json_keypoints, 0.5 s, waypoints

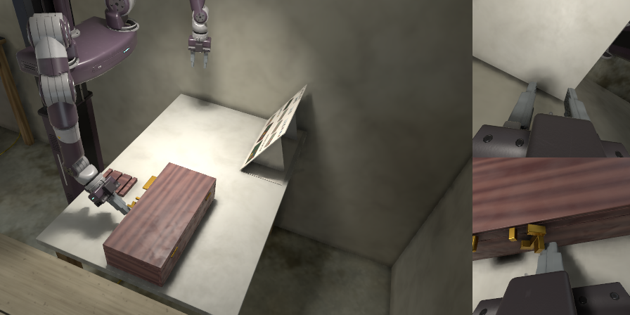R 424 -402 71, 77 0 -64, 0 -100 0, 0. L 366 298 302, 0 0 -100, -94 -34 0, 44. Base. Camera 972 -1059 1060, -20 73 -66, 93 35 11
{"right": {"points": [332.0, -401.9, 148.0, 424.1, -391.8, 71.0, 424.1, -411.8, 71.1]}, "left": {"points": [365.4, 297.8, 422.3, 335.4, 286.9, 302.2, 396.0, 309.0, 302.4]}, "base": [0.0, 0.0, 0.000]}

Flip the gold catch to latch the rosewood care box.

{"right": {"points": [332.0, -393.6, 157.7, 424.1, -383.2, 80.9, 424.2, -403.9, 81.0]}, "left": {"points": [365.3, 298.5, 422.2, 335.4, 287.4, 302.1, 395.9, 309.5, 302.3]}}
